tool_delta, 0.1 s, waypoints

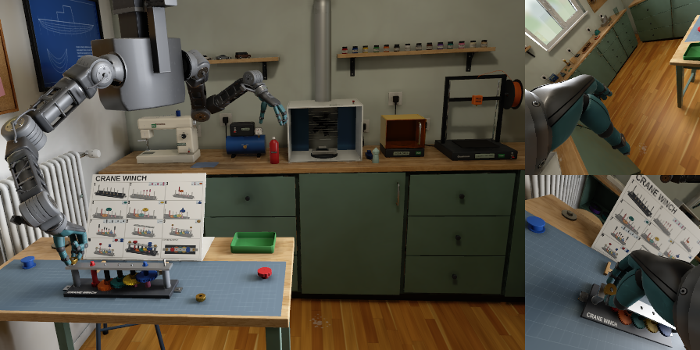R -588 557 1131, -1 100 0, 21 0 98, 21, tips 15 28 124, 24 64 125, 7 65 125, -10 41 65. L 26 306 1926, 0 100 0, -81 0 59, 96, tips 15 12 123, 21 -106 124, 4 -106 125, -13 -107 122. Base. Camera 660, -1 28 96, 100 5 0

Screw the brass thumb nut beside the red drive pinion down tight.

R500500500500500532483t503527489i498488496m499487494r500500499 L500500500 B501500500
